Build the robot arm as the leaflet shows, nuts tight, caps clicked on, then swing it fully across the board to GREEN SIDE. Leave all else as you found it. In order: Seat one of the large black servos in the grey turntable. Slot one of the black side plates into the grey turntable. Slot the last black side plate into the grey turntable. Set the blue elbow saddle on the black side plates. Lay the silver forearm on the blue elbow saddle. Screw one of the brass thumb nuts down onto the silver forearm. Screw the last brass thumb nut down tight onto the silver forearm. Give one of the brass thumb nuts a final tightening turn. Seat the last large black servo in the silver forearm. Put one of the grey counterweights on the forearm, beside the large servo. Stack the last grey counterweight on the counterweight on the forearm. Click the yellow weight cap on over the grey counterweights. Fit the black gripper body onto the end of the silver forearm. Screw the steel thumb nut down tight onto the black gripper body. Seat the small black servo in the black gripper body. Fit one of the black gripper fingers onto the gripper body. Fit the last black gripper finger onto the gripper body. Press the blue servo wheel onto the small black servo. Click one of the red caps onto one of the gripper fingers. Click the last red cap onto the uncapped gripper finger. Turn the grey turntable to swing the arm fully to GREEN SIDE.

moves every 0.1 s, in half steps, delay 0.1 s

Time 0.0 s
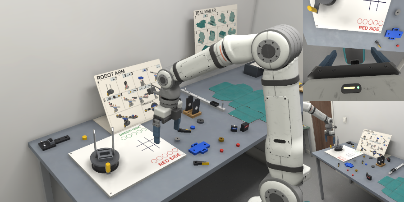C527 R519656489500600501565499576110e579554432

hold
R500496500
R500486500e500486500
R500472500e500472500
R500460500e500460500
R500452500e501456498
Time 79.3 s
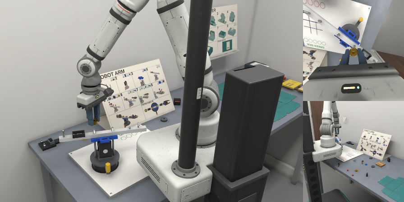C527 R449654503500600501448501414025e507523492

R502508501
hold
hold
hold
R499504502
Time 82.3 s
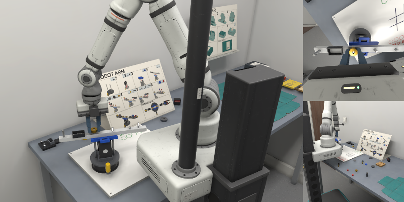C527 R449662502499600500598501522024e500526493

R501504503500620500500
R501504503500620500500
R501504503500622500500
R501504503498622499500
R501504503498620499500
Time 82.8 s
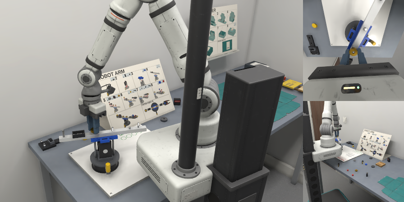C527 R449662502499600500563501423024e500526494

R502504501501612498500
R502504501501572498500
R502504501500528500500
hold
hold
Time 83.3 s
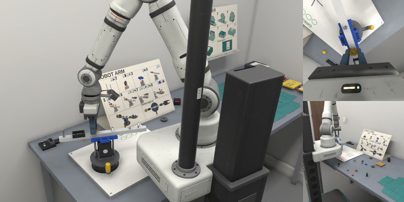C527 R449662502499600500504500400024e500526494

R502502501500500500510
R502500501501492498500
R502500501501454498500
R500498500500412500500
R500500500500390500500
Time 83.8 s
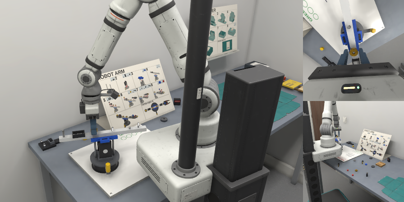C527 R449662503500600500526500403034e500526494

R500500500500386500500
R500500500500386500500
R500498500499386502500
R500500500499386502500
R500500500500386500500
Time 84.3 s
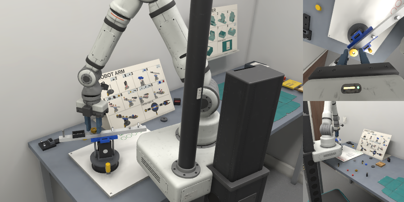C527 R449662503499600500597501474034e500526494

R500500500501386498500
R500500500500386500500
R500500500500386500500
R500500500500388500500
R500500500500388500500
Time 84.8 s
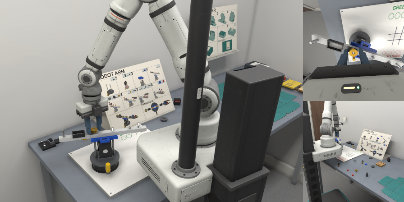C527 R449662503499600501571500571034e500526494

R500500500500386500500
R502500501500386500500
R500500500500386500500
R500498500500386500500
R500498500500386500500
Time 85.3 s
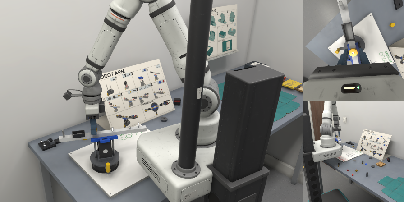C527 R449662503499600500475500597034e500526494

R500500500500386500500
R500500500500386500500
R500500500500386500500
R500500500500386500500
R500500500500386500500
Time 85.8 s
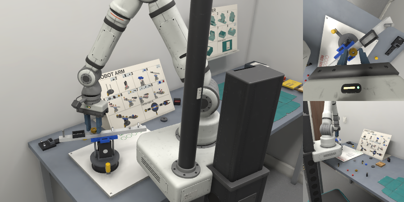C527 R449662503500600500404500526034e500526494

R500500500500386500500
R500500500499386502500
R501500498499386502500
R500498500500386500500
R500498500500394500500
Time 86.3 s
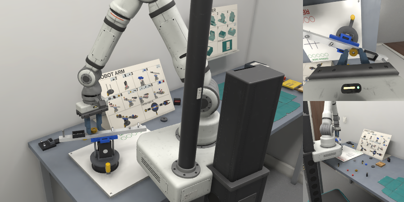C527 R449662502500600500429500429034e500526494

R500500500500434500500
R502500501500476500500
hold
R500500500
R500500500500500500466
hold
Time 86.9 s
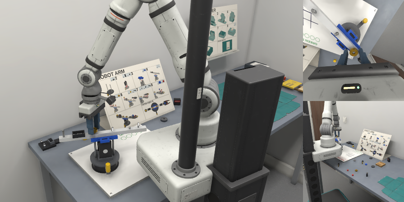C527 R449662503500600500462500407034e500526494

hold
hold
hold
hold
R500500500500508500500
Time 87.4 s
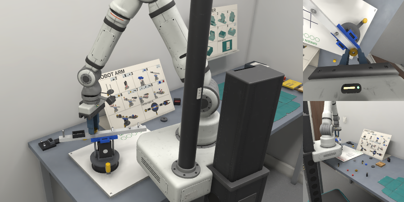C527 R449662502500600500463500407026e500526494

R500500500500546500500
R500500500500588500500
R500500500500610500500
R500500500500614500500
R500500500500614500500
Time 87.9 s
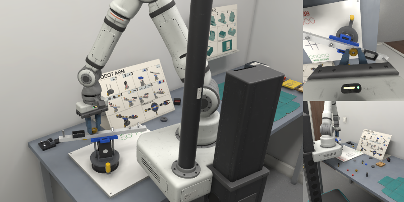C527 R449662502500600500415500448026e500526494

R500500500500614500500
R500500500500614500500
R500500500501614498500
R500500500501614498500
R500500500500614500500
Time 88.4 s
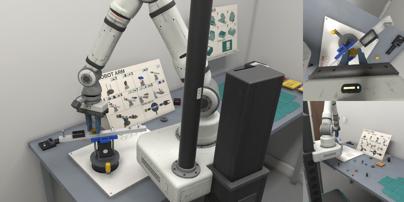C527 R449662502499600500412499548026e500526494

R500500500500614500500
R500500500500614500500
R499500502500614500500
R499500502500614500500
R499500502500614500500
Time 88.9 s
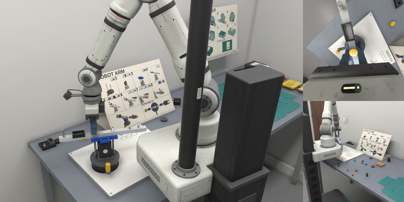C527 R449662502499600500498500600026e500526494

R499500502500614500500
R499500502500614500500
R499500502500614500500
R499500502500614500500
R499500502500614500500
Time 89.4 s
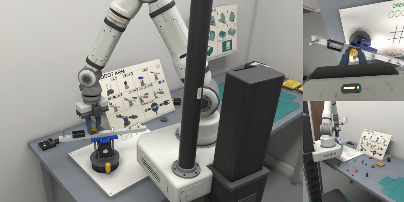C527 R449662502499600500585501552026e500526494

R499500502500614500500
R499500502500614500500
R499500502500614500500
R501500503500614500500
R501500503500614500500
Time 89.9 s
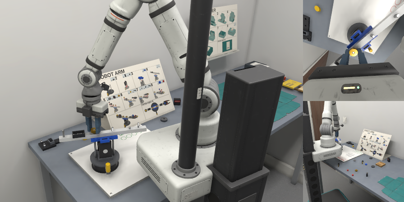C527 R449662502499600500588501452026e500526494

R501500503501614498500
R501500503501614498500
R502500501500606500500
R502500501500568500500
hold
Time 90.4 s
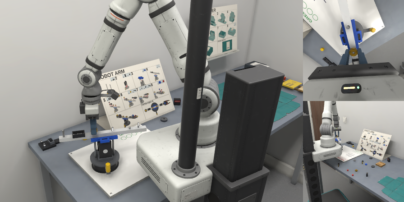C527 R449662502499600500508500400026e500526494

R502500501500504500500
hold
R502500501500500500510
R502500501500500500509
hold
hold
